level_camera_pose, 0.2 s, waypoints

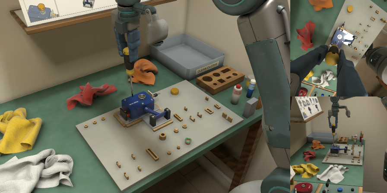R -39 426 777, 5 100 2, 72 -2 -70, 31. Base. Camera 695, 0 60 80, 100 0 0
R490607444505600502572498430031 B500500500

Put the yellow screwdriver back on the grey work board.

R501609440519597513569496428021
